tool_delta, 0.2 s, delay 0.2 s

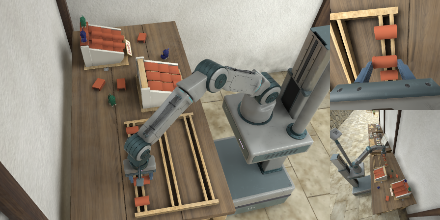R -85 1106 540, 0 100 0, -98 0 -17, 62. Base. Camera 1169, 0 79 62, 100 -1 0

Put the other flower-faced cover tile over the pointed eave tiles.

R427469459499500500489 B500500500
